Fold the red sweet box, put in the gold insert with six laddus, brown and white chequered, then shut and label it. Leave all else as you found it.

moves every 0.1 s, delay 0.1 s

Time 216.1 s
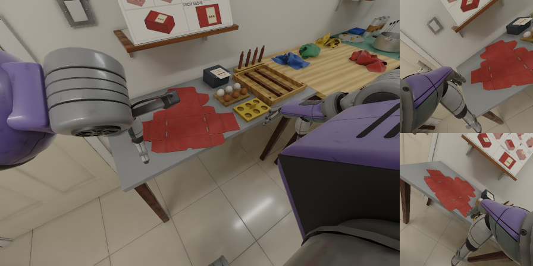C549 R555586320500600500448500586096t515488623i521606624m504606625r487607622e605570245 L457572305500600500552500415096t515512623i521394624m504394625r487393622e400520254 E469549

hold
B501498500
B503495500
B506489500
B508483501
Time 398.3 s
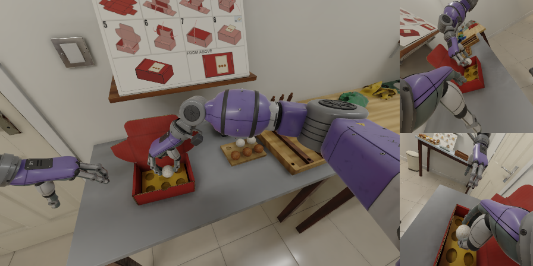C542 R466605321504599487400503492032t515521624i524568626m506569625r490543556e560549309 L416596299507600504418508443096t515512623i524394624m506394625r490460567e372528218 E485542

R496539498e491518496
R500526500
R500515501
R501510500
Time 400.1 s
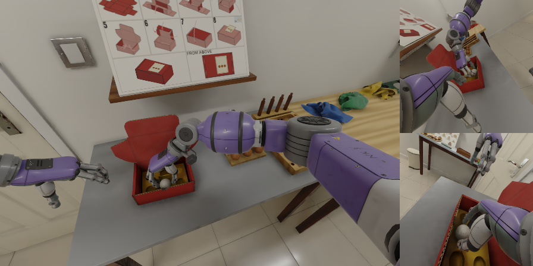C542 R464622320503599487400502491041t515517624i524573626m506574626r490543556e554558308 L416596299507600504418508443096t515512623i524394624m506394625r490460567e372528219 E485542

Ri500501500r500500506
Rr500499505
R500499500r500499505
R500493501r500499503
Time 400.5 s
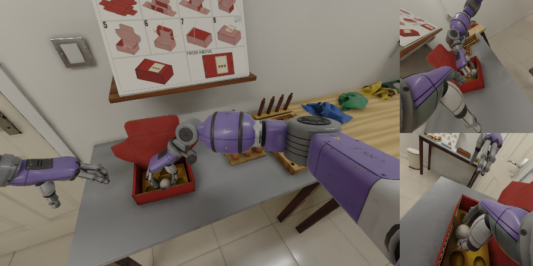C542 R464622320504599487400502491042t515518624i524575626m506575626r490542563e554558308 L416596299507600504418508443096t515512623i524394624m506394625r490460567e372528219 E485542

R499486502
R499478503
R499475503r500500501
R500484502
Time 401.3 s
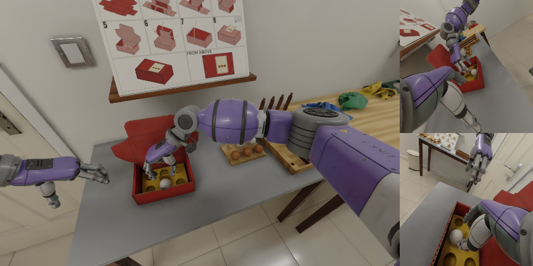C542 R464612322503599487400502491042t515518624i524575626m506575626r490541566e555554309 L416596299507600504418508443096t515512623i524394624m506394625r490460567e372528219 E485542

R524476504501504500500t500493500i500508500m500508500e526483499
R536480506502505500500t500489500i500511500m500512500
R544490507502505500500
R548494508502506500500
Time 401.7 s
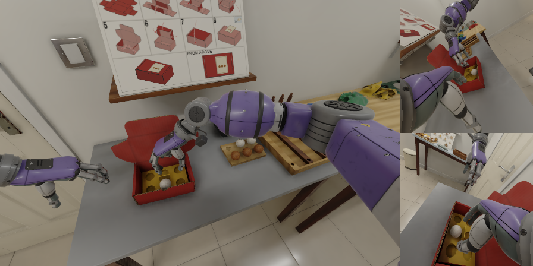C542 R473605323503599489400502496055t515512625i524582626m506582626r490541566e565549308 L416596299507600504418508443096t515512623i524394624m506394625r490460567e372528219 E485542

R548495508502506500500
R546496509502506500500e538491482
R547497512502507500500
R543502517502506500500
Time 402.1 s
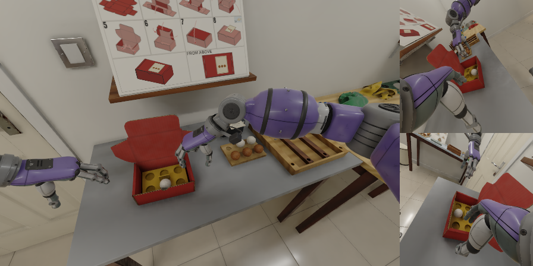C542 R494602327501600493400502505064t515507624i524586626m506587626r490541566e583546300 L416596299507600504418508443096t515512623i524394624m506394625r490460567e372528219 E485542

R541507523502506500500
R538510527502506500500
R536512528502506499500
R537512529502507499500e508499493
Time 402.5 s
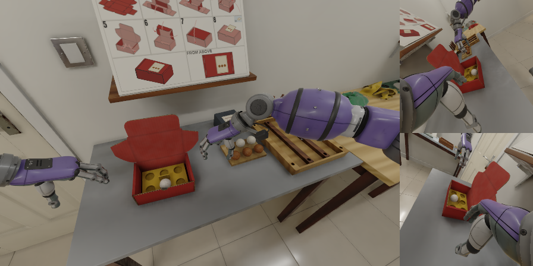C542 R512604336500600496401501515064t515507624i524586626m506587626r490541566e593545293 L416596299507600504418508443096t515512623i524394624m506394625r490460567e371528218 E485542

R536512529502507500500e507500493
R536512529503506500500e505503494
R533512527503506500500e502503497
R522507517
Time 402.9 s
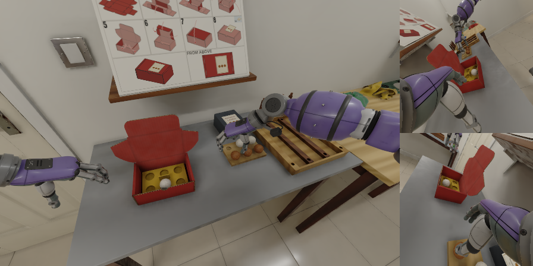C542 R527610349500600499403501524064t515507624i524586626m506587626r490541566e596546290 L416596299507600504418508443096t515512623i524394624m506394625r490460567e371528219 E485542

R508503506
R500501500
hold
hold
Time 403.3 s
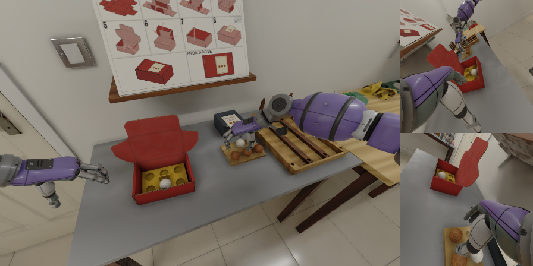C542 R533612353500600500404500527064t515507624i524586626m506587626r490541566e596547290 L416596299507600504418508443096t515512623i524394624m506394625r490460567e372528219 E485542

hold
R498512499t500506500i500497500m500495500
R496523498
R496523498m500495500
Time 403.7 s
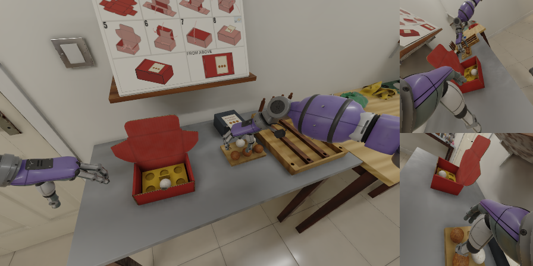C542 R532615353500600500404500527060t515510625i524585626m506585626r490541566e596548290 L416596299507600504418508443096t515512623i524394624m506394625r490460567e372528219 E485542

R499517500t500504500i500496500m500495500
R500510500t500504500m500494500
R500506500i500496500m500494500
Rt500504500i500495500m500494500
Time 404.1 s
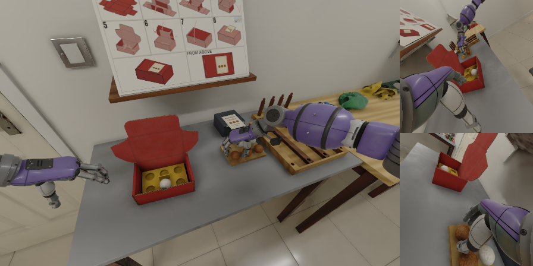C542 R532622353500600500404500527048t515516625i524580626m506577626r490541566e594551291 L416596299507600504418508443096t515512623i524394624m506394625r490460567e372528219 E485542

Rt500504500i500494500m500494500
Rt500504500i500494500m500494500
Rt500504500i500493500m500494500
Rt500504500i500493500m500494500
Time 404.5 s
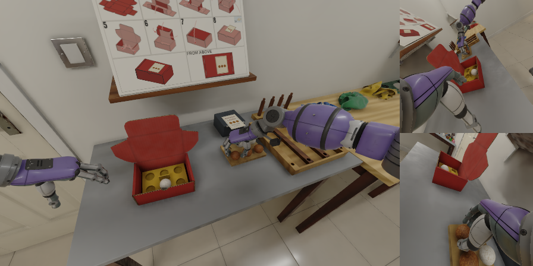C542 R532622353500600500404500527038t515519625i524574626m506570626r490541566e594552291 L416596299507600504418508443096t515512623i524394624m506394625r490460567e372528219 E485542

Rt500499500i500493500m500499500
Ri500492499
Rt500505499i499497499m500496498r500500499
Rt500512498i499497499m500494498r500500498
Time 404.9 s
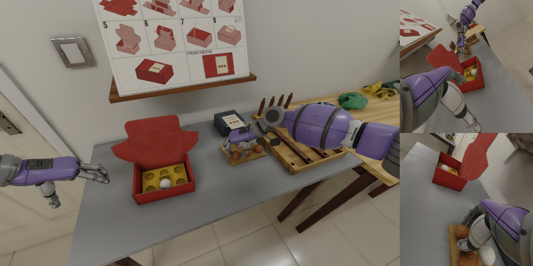C542 R532622353500600500404500527035t515518625i524567626m506569626r490541566e594551291 L416596299507600504418508443096t515512623i524394624m506394625r490460567e372528219 E485542

Rt501511498r500500497
Rm500496499r500500497
Rt501509499i499496499r500500497
R499497499r500500497
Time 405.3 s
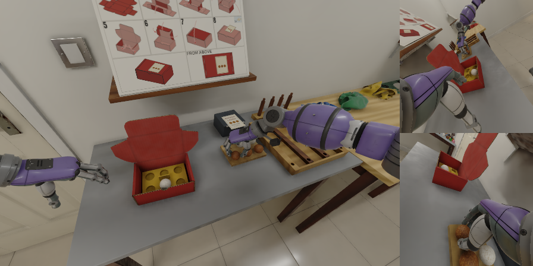C542 R532622353500600500404500527032t515521624i524568626m506567625r490541563e594551291 L416596299507600504418508443096t515512623i524394624m506394625r490460567e372528219 E485542

R497480498t500509499r500500497
R492463495501499500500m500495498r500500497
R480463487502497500500t501510498i500495498r500501497e506483500
R468474479502494500500r500501497
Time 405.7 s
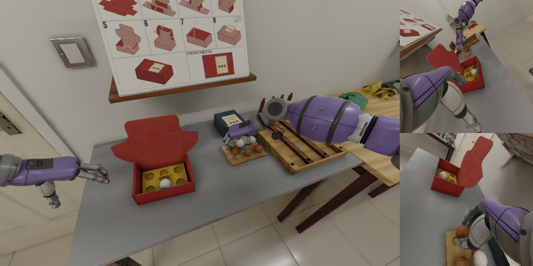C542 R529612351500600502404500526032t515521625i523568626m506567625r490541559e596548290 L416596299507600504418508443096t515512623i524394624m506394625r490460567e371528219 E485542

R461481475503493500500t501511498
R460484474503493501500t500512498i499495499m500494498r500501498
R460486473503493501500
R459486474503493500500r500501499
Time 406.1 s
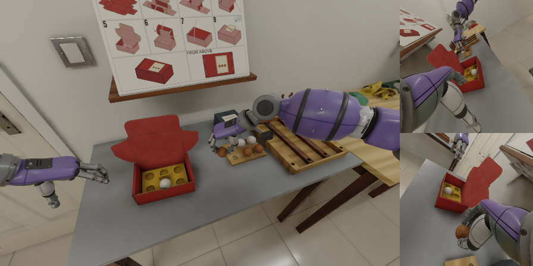C542 R513603340500600506401499517031t515521624i524567625m506567625r490542556e595545291 L416596299507600504418508443096t515512623i524394624m506394625r490460567e372527218 E485542

R456490479503493500500t501512498e481498516
R453494484503493501500e475500519
R452499490503493501500e469504520
R451503494502493501500e463507521
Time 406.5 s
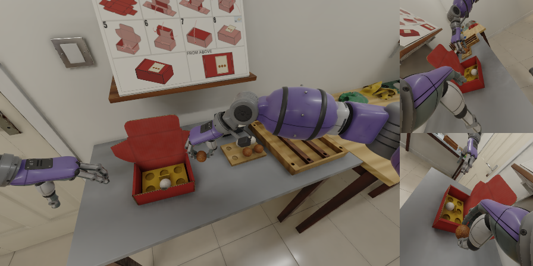C542 R493600332498599511400498506031t515521624i524567625m506567625r490543556e587545298 L416596299507600504418508443096t515512623i524394624m506394625r490460567e372528219 E485542

R450504497503493501500
R450505497504494501500
R451509498504494500500
R455516500503494500500
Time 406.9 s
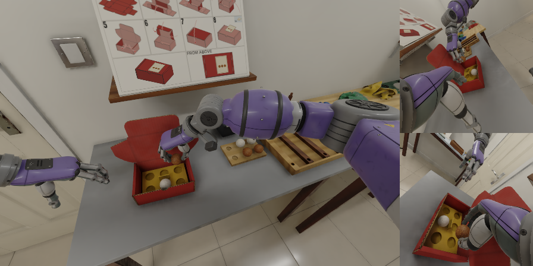C542 R471602331497599515400497496031t515521624i524567625m506567625r490543556e570548306 L416596299507600504418508443096t515512623i524394624m506394625r490460567e372528219 E485542

R472529504502496501500
R487540506e483518499
R497537505
R500525502
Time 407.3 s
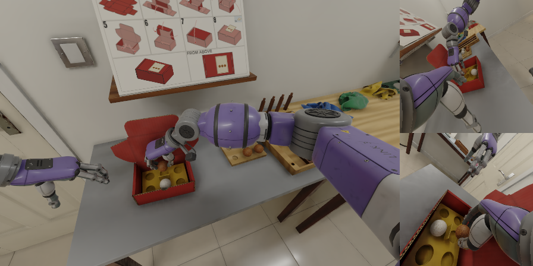C542 R460615333496599517400497491031t515521624i524567625m506567625r490543556e556554309 L416596299507600504418508443096t515512623i524394624m506394625r490460567e372527218 E485542

R501516500
R500509500
hold
R500501500
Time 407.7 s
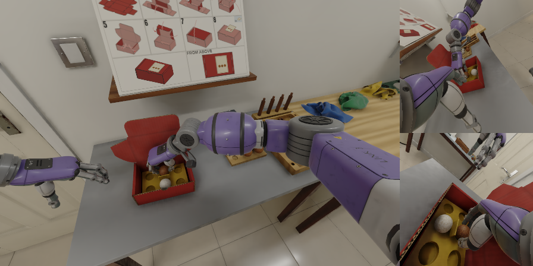C542 R460621333495598517400497491031t515521624i524567625m506567625r490543556e555558308 L416596299507600504418508443096t515512623i524394624m506394625r490460567e372528218 E485542

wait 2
Rt500509498i500496499m500496498
Rt500503500i500499500m500498500
Rt500499500i500501500m500501500
Rt500499500i500502500m500501500
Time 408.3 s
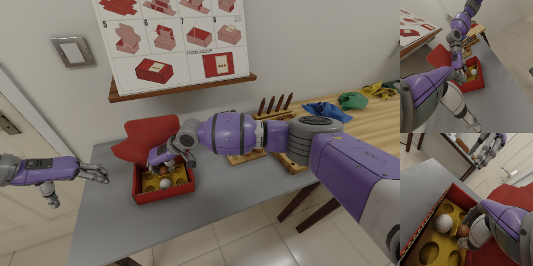C542 R460621333495598517400497491031t515521624i524568625m506567625r490543556e555558308 L416596299507600504418508443096t515512623i524394624m506394625r490460567e372528218 E485542

Rt500499500i500502500m500502500
Rt500498500i500502500m500502500
Ri500504500m500505500r500499502
Rt500499500r500498504
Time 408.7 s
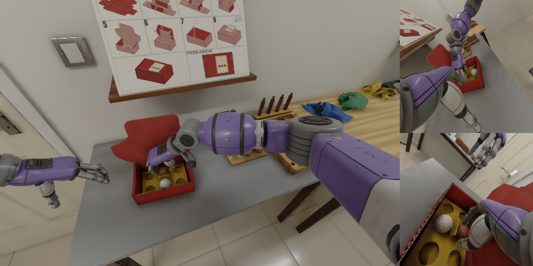C542 R460621333495598517400497491037t515518625i524570625m506570625r490543556e555558308 L416596299507600504418508443096t515512623i524394624m506394625r490460567e372528218 E485542

Rt500501500r500499505
Rm500502500r500499506
Ri500501500m500501500r500499506
hold
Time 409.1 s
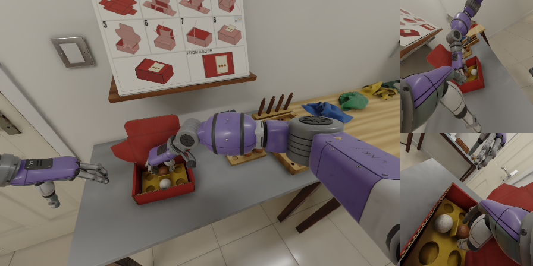C542 R460621333495598517400497491040t515519625i524573625m506574625r490541561e555558308 L416596299507600504418508443096t515512623i524394624m506394625r490460567e372528218 E485542

R500499500
R501493499r500500501
R501486498r500500501
R501479497
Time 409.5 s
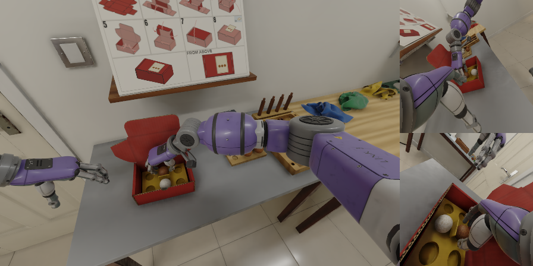C542 R460620333495598517400497491040t515519625i524574625m506574625r490540565e556558308 L416596299507600504418508443096t515512623i524394624m506394625r490460567e372528218 E485542

R501476496
R501484497
hold
R500499500
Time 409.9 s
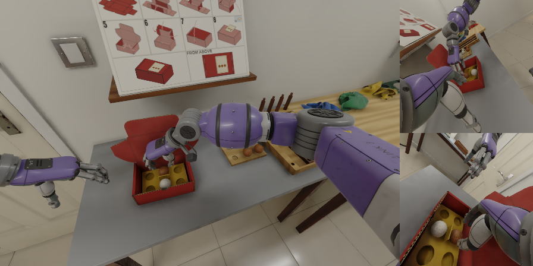C542 R461612331495598517400497491040t515519625i524574625m506574625r490540566e558554309 L416596299507600504418508443096t515512623i524394624m506394625r490460567e372528218 E485542

hold
hold
hold
R515490500499502500500t500495500i500505500m500505500
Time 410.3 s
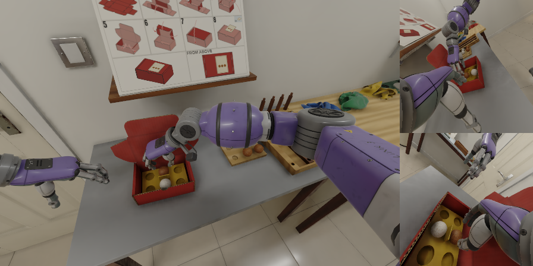C542 R461611331495598517400497491040t515519625i524574625m506574625r490540566e558554309 L416596299507600504418508443096t515512623i524394624m506394625r490460567e372528218 E485542

R531481500499505501500t500490500i500511500m500511500e533487495
R544486500498507503500t500489500i500512500m500512500e544489489
R551498499497508503500t500492500e550495481
R555503501497509503500m500503500e550497476
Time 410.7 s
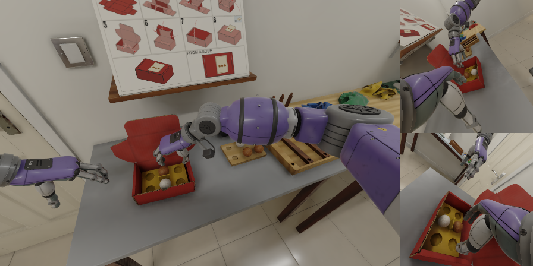C542 R475606331494599516400494499061t515509625i524585625m506585625r490540566e569550306 L416596299507600504418508443096t515512623i524394624m506394625r490460567e372528218 E485542

R555504503497509503500e547495474
R553505509497509503500
R552505516497509502500
R549503521497509502500
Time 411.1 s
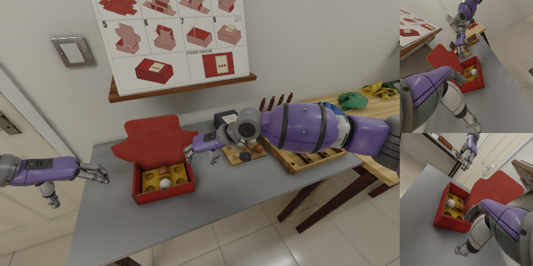C542 R499608334491599513401490513065t515507625i524587625m506587625r490540566e590549295 L416596299507600504418508443096t515512623i524394624m506394625r490460567e371528218 E485542

R549504523497509503500
R549504524497509503500
R549504525498509503500
R549504525498509502500
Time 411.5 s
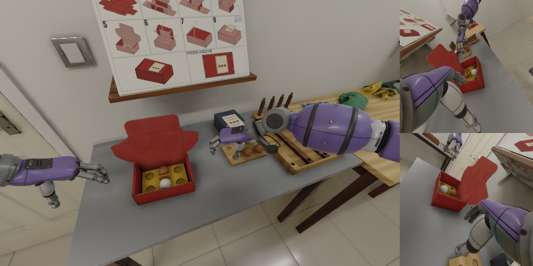C542 R520609344488599510405486527065t515507625i524587625m506587625r490540566e600547286 L416596299507600504418508443096t515512623i524394624m506394625r490460567e372528218 E485542

R548504524497509502500e508496491
R549504525497509503500e506497493
R545503523498508503500
R529503514499506501500
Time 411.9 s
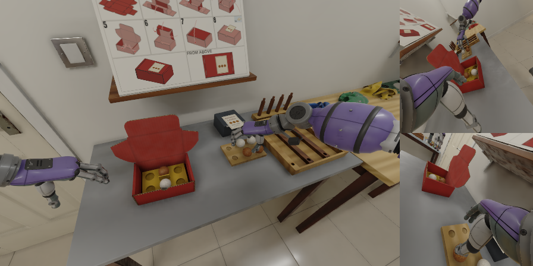C542 R541611354485599508410483540065t515507625i524587625m506587625r490540566e604546281 L416596299507600504418508443096t515512623i524394624m506394625r490460567e372527218 E485542

hold
hold
hold
hold
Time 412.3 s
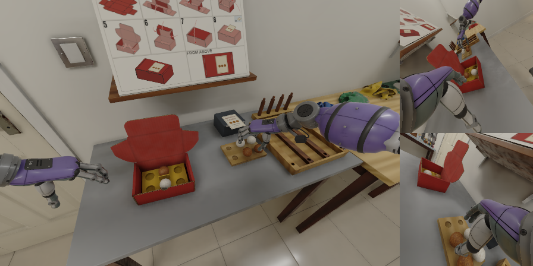C542 R546611356485599508412483543065t515507625i524587625m506587625r490540566e604546281 L416596299507600504418508443096t515512623i524394624m506394625r490460567e372528218 E485542

hold
R499512502t500504500i500495500m500495500
R498523503
R499524502t500504500i500495500m500495500
R500518501t500504500i500495500m500495500
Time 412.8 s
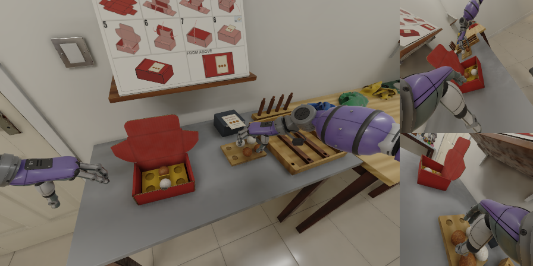C542 R546616357485599508412483543059t515509625i524583625m506583625r490540566e603549282 L416596299507600504418508443096t515512623i524394624m506394625r490460567e372528218 E485542

R500511500i500495500m500495500
R500506500t500504500i500495500m500495500
Rt500504500i500495500m500495500
R500501500t500504500i500495500m500495500
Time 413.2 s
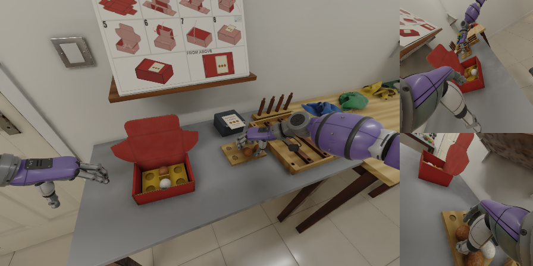C542 R546622357485599508412483543049t515513625i524578625m506577625r490540566e601552282 L416596299507600504418508443096t515512623i524394624m506394625r490460567e372528218 E485542

Rt500504500i500495500m500495500
Rt500505500i500495500m500495500
Rt500505500i500495500m500495500
Rt500501500i500495500m500495500
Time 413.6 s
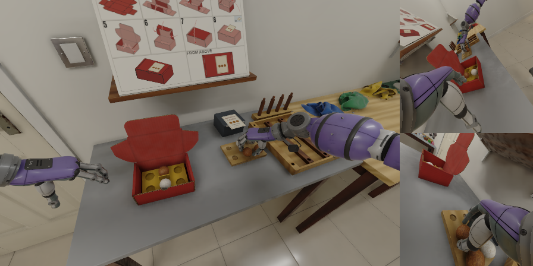C542 R546622357485599508412483543038t515518625i524571625m506571625r490540566e601552282 L416596299507600504418508443096t515512623i524394624m506394625r490460567e372528218 E485542

Ri500495500m500499500
Rt500505499i499499499m500499499
Rt500510498i499498499m500497498r500500499
Rt501514497i499496499m500495498r500500497
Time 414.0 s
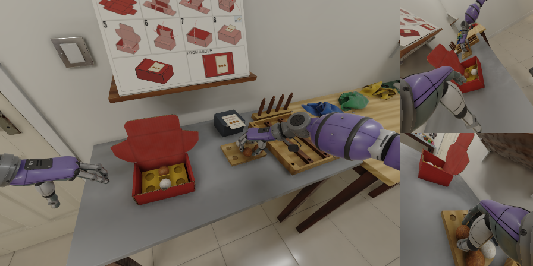C542 R546622357485599508412483543035t515518625i524568626m506569626r490540566e601552282 L416596299507600504418508443096t515512623i524394624m506394625r490460567e372528218 E485542

Rt501513498i499494499
Rm500494498r500500497
R499496499r500500497
R496479497t500511498m499493498
